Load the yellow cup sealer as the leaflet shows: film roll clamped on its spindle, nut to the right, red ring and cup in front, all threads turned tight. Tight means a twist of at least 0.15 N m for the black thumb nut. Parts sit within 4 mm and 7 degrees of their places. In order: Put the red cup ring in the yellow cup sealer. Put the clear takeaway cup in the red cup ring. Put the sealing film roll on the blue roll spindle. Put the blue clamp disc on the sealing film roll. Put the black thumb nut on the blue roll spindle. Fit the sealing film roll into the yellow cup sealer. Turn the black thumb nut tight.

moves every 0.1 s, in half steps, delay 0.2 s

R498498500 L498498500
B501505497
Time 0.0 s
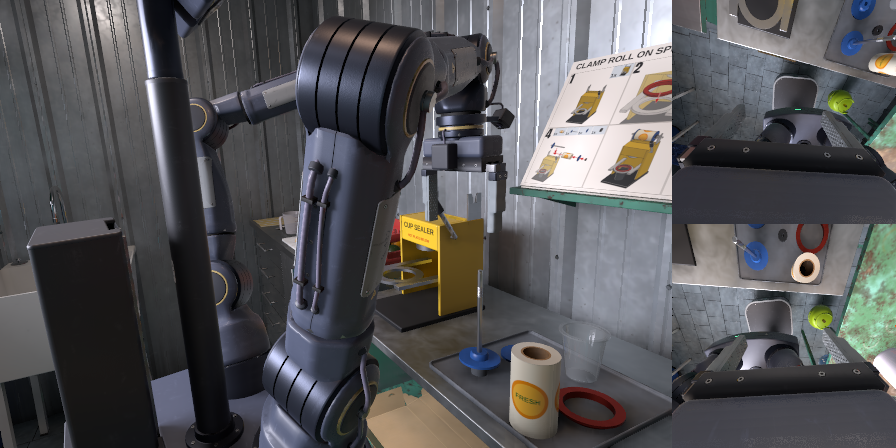C511 R545534399500600500554500416110e506489333 L505526469500600500554500416110e430488467

B504516490
L496500501 B509532481
B513546474
B516554469
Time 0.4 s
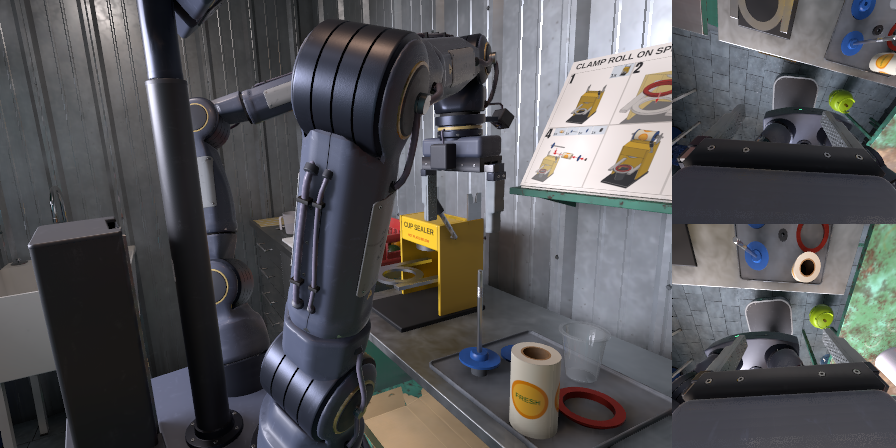C511 R544534401500600500551501414110e503489337 L506525473500600501551501414110e430488473

B517556467
B516553468
B512542475
B508528483
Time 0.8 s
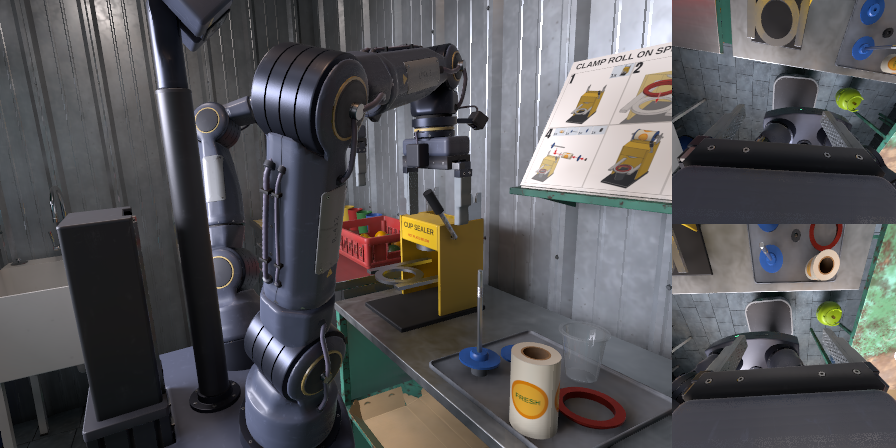C511 R538534417500600500543500410110e492489355 L506526492500600500543500410110e432488497

R498500489 B504513492
hold
hold
hold
